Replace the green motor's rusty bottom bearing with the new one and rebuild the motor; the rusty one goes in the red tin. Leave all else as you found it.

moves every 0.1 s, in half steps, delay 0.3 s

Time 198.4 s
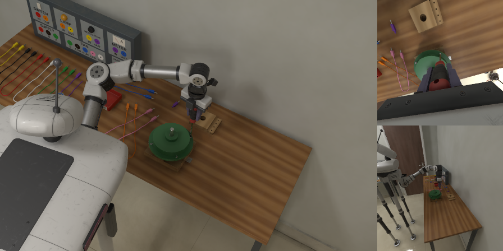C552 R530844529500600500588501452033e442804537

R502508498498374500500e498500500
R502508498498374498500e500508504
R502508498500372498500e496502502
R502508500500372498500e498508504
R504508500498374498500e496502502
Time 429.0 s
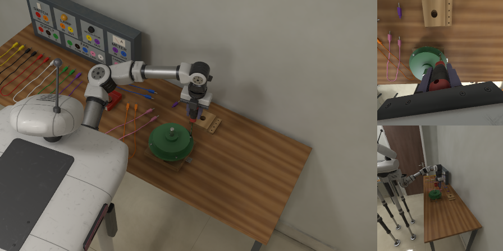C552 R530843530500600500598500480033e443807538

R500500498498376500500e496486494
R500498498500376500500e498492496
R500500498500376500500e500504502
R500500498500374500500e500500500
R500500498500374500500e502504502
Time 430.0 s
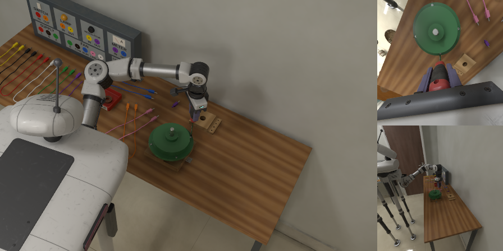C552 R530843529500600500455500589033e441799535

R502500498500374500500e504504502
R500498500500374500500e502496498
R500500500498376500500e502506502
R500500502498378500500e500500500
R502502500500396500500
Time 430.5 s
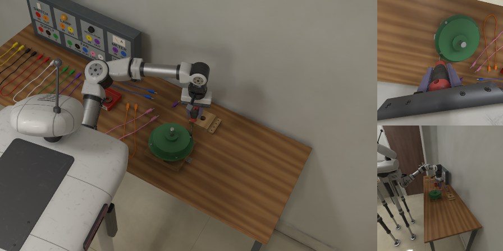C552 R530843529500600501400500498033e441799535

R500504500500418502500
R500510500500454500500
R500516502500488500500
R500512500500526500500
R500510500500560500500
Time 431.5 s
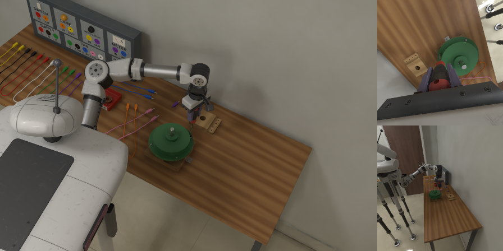C552 R530844529499600500423500437033e442800535

R500508502502626498500
R500508502500626498500
R500508502500628498500e498512504
R502508502500628498500e496504502
R502508502500626498500e498510504
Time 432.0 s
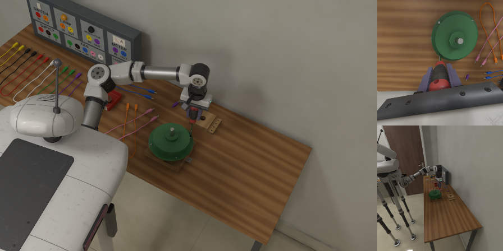C552 R530844529499600500408499540033e443807538

R502508502500626498500e496498500
R502508502500626498500e496504502
R502508502500628498500e496506502
R502508502500628498500e496504502
R504508502500626498500e498512504
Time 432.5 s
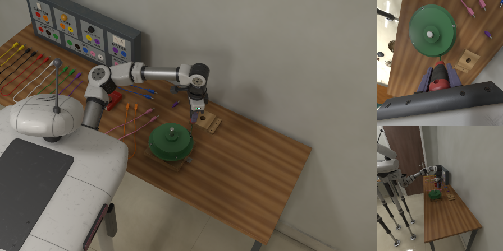C552 R529844529499600500495500600033e443808538

R504508502500626498500e496500500
R504508502498628498500e498500500
R504508502498628498500e498506502
R504508500500626498500e498502502
R504508500500618498500e500506502
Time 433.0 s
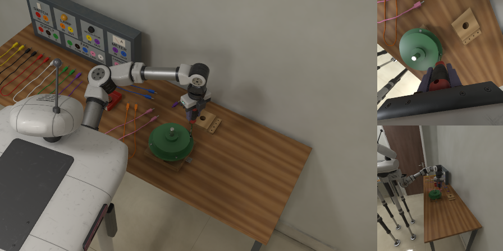C552 R530844529499600500587500549033e443809538

R502508500500578498500
hold
hold
hold
R502498500500506500500
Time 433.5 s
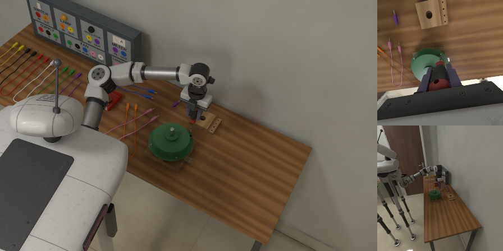C552 R530844530500600500589500454033e444809538

R502490500500500500500
R500490500500458498500
R498494500500408498500
R498498500498380500500
R500500500498376500500
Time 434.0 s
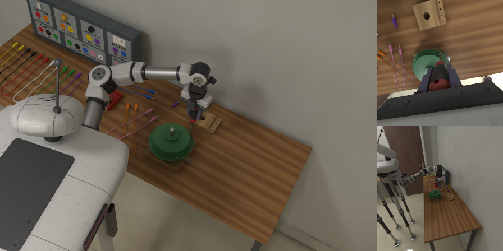C552 R530843530500600500589500454033e444809538

R500500500500376500500
R498498500500376500500
R498498498500374500500e498490496
R500500498500374500500
R502502498498376500500e502504502
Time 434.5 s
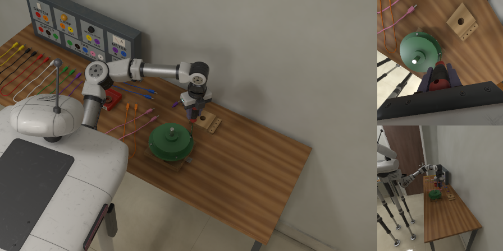C552 R530843530500600500584500555033e441801536

R500500498500376500500e500496498
R500498498500376500500e502506502
R500498500500374500500e500496498
R500500500500374500500e502508504
R500500500500374500500
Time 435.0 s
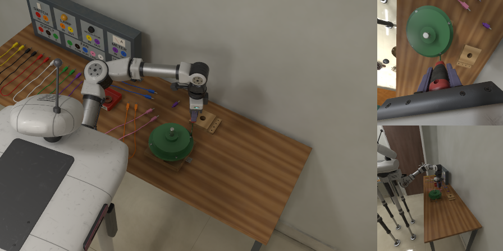C552 R530843529500600500487500599033e441799535

R502500498500376500500e504504502
R502498500500376500500e502496498
R502500500498376500500e504510504
R500500500500374500500
R500500500500374500500e502502500
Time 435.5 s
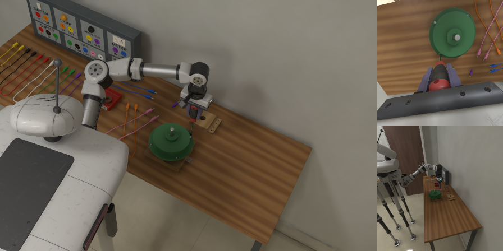C552 R530843529500600501405500532033e441799535

R500500500500378500500e502500500
R502502502498396500500
R500504502500418500500
R500510500500452500500
R500518498500488500500
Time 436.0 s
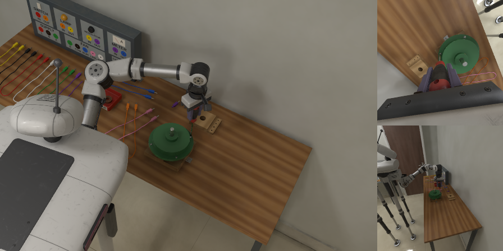C552 R530843529500600500429500430033e441799535

R500514500500528500500
R500512500500560500500
R500512502500590500500
R500512502500608500500e504544518
R500510502500618500500e504540516
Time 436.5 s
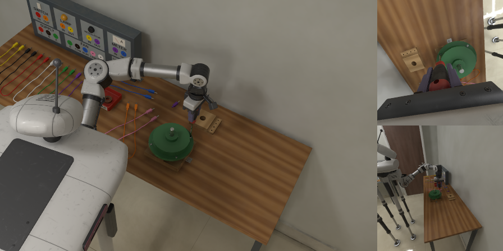C552 R530844529500600500440500420033e441797534

R500510502500620500500e500526510
R500510502500620498500e498522508
R500510502500620498500e500530510
R500510502500622498500
R500510502500622498500
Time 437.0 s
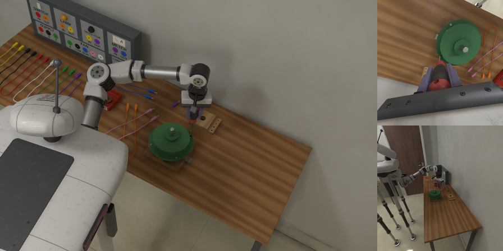C552 R530844529499600500400499504033e443804537

R500510502500620498500e496508504
R502510502500620498500e496504502
R502510502500620498500e494496500
R502510502500622498500e496500500
R502510502500622498500
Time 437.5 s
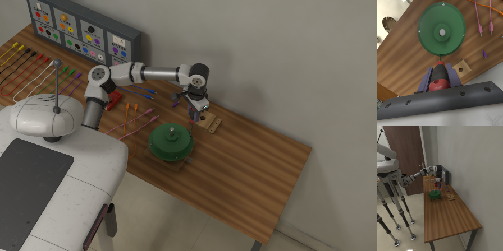C552 R529844529499600500454500589033e443809539

R502510502500620498500e496506502
R504510502498620498500e498504502
R504510502498620498500e500512504
R504510502500622498500e498504502
R504510502498622498500e498506502
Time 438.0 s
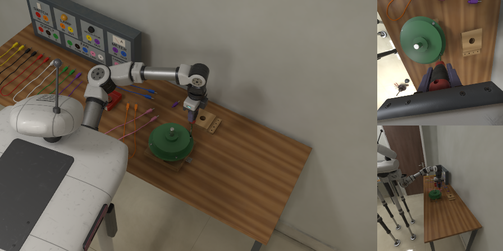C552 R529844529500600500555500584033e443809538

R504510500498622498500e498504502
R504510500500614498500e498500500
R502510500500576498500e496498500
hold
R502502500500498500500
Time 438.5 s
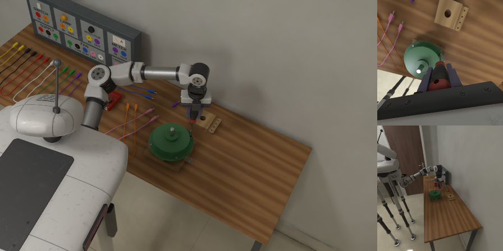C552 R530844530500600500600500494033e443809538

hold
hold
hold
hold
R500484500
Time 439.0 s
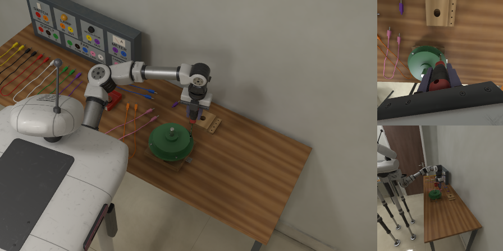C552 R530844530499600500597501477033e443807538

R504464498
R516448488500504500500
R533446473500510500500
R557462455500516500500
R577480438500520500500
R588494428500524500500
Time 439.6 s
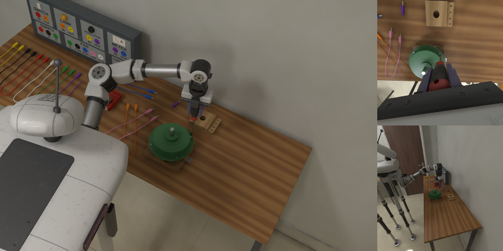C552 R531838529500600500597500476033e445804537

R594498424500526498500
R594498422500528498500
R594498422500528498500
R594500424500526498500
R592502424502526498500
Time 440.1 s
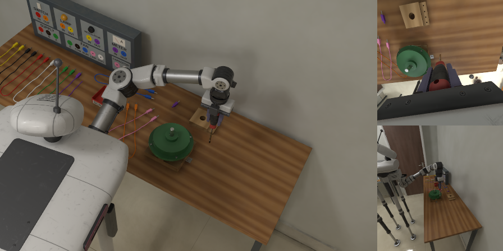C552 R551833513499600500591500458033e466802528

R582508420508524492500
R570516416516520486500
R552528415525512477500
R536540413533508469500
R522548409541504463500e506498490
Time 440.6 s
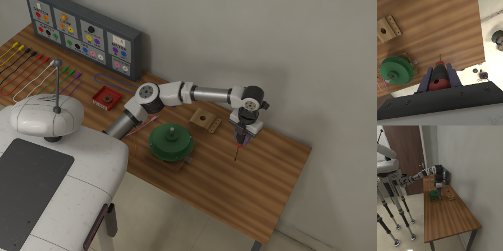C552 R574833493501600502578500438033e490802512

R512552410545502459500e518512486
R506558414545500457500
R500564426545500457500
R491572442545500457500
R485580456543500459500
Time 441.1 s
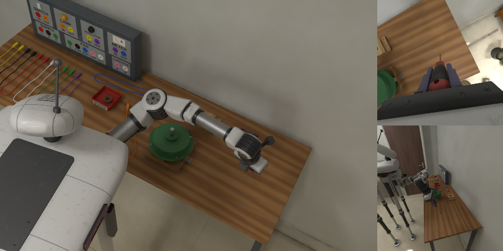C552 R583844470529590532574500433033e495802505

R481586468541500461500e545532447
R479590472541500461500e551542437
R479586476539500463500e550544427
R482580480537500467500e548552421
R486572486531500471500
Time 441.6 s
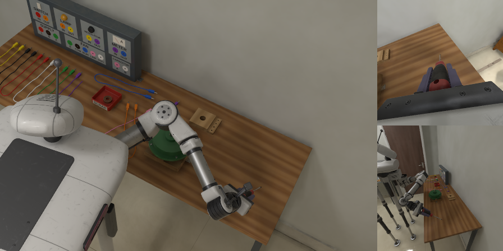C552 R581863456557554562574499433033e504804494

R490568490527500475500e535558433
R494558494520500482500e525548443
R496548496514500488500e517534452
R498532500508500494500e509518466
R500518500e505506474
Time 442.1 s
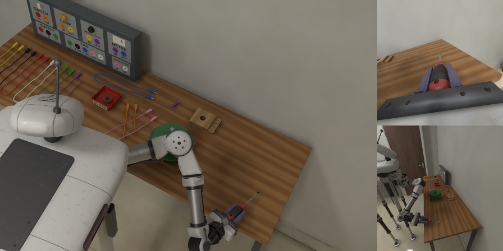C552 R577884451567515573573499432033e516818475

Re502500488
hold
hold
hold
R500500500500500500500
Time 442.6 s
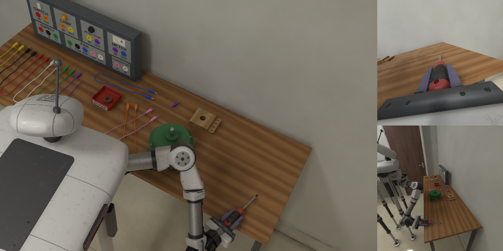C552 R577891450568505573573500432033e518823467

hold
hold
hold
R500500500500500500518
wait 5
R500500500498500502500
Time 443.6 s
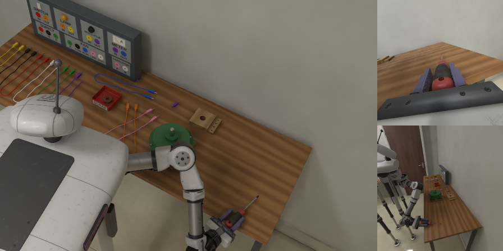C552 R577891450568505573573500432050e518822467

R500500500492500508500
R500500500482500516500
R500498500475498523500
R500498498467498529500
R498500498463500535500
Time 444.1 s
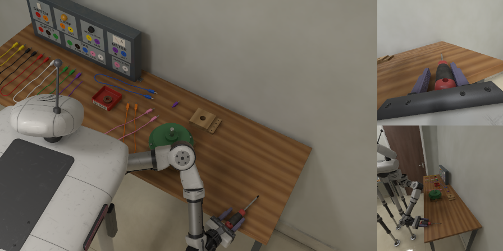C552 R577891450568508573573500432051e518822468

R496500498459502539500
R498502498457500539500
R498502496455500539500
R496504494455500541500
R494504494455500541500
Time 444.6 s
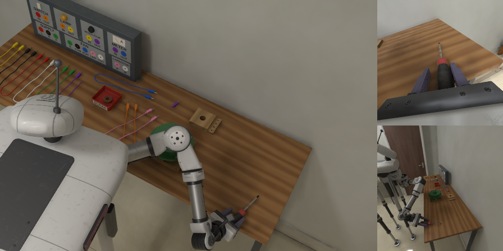C552 R576891450560547565574500432051e513813481

R496506494455500541500
R496506494457500539500
R494508494459500537500
R494508494461500535500
R494508494463500533500
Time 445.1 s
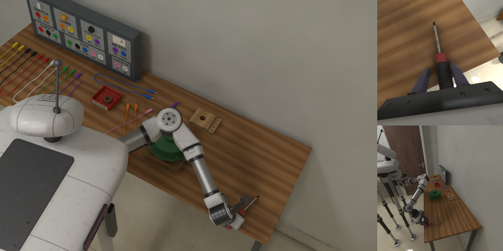C552 R575892449535586538574499433051e506813497

R496506494469500529500
R496506496478500520500
R498504496486500512494
hold
R500500500498500502500
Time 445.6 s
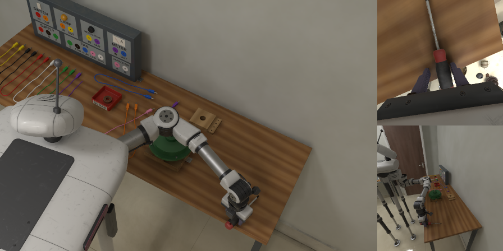C552 R574893447508599508574499433051e504823504

hold
R500500500500500500494
hold
R500500500502500500494
hold
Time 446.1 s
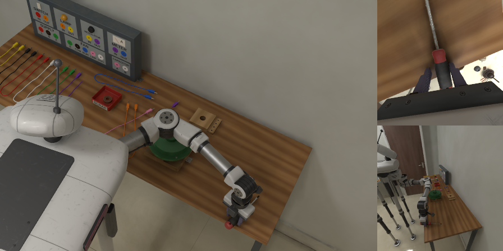C552 R573894447500600499574499433045e504825504

R500500500500500500494
hold
hold
hold
R500482502
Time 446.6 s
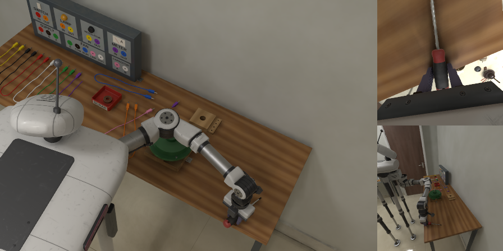C552 R573894447500600500574500433034e504825504

R500462504500498500500
R502446514500488500500
R507444530500472500500
R513456556500450500500
R518472576500432500500
R520486588500420500500
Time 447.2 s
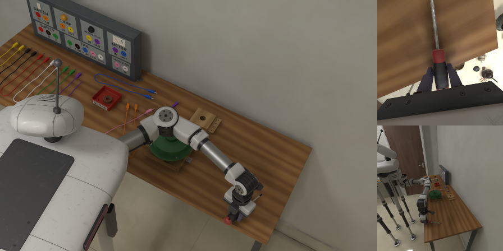C552 R573889447500600499575499434034e503822504

R522492596500416500500
R522494596500414500500
R522492596502414500500
R522492596502414500500
R522492596500412500500
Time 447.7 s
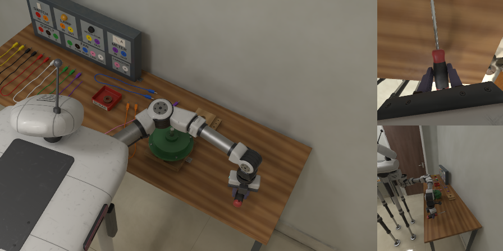C552 R578881467500600499600499490034e498818510

R520494596500412500500
R520496594500416500500
R516510574502436500500
R511528548502458500500
R506546520502480500500
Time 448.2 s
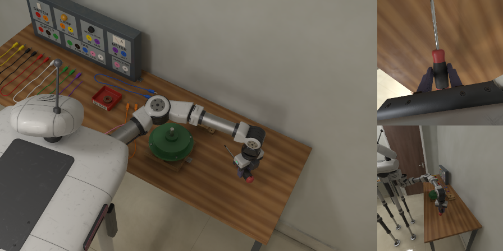C552 R583879492500600500577500564034e495817513

R502556506
R500556500
R500546500
R500532500
R500518500
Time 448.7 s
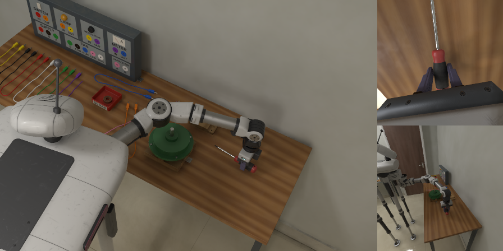C552 R586887503500600501550499586034e496822513

R498508498
hold
hold
R500500500500500500500
hold
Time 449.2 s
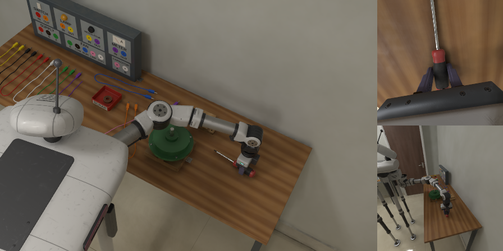C552 R586894503501600501551499586034e497825513

hold
hold
R500500500500500500520
hold
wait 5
R500488500498500500500
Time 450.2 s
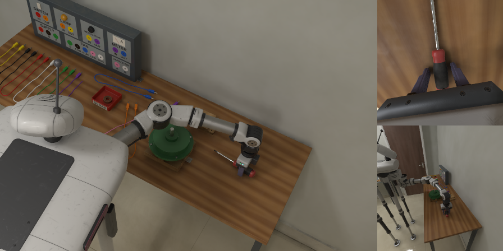C552 R586894503501600501551499586054e497825513

R500472500
R500446500
R498424500
R500408500
R500408500
R500418498
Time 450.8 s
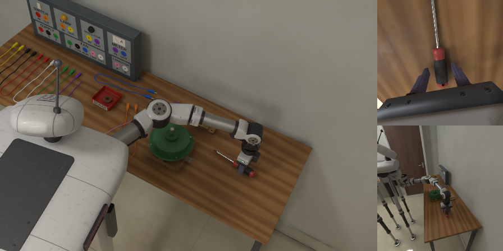C552 R586889503501600500551500586054e496823513

R500430498
R500450500
R500468500
R500484500
hold
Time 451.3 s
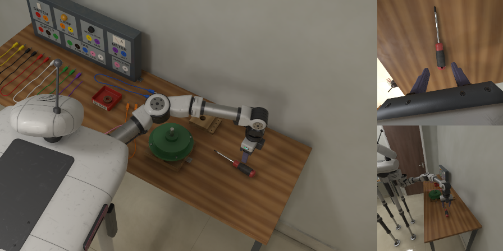C552 R586867503501600500551499586054e496813511

hold
hold
hold
hold
hold
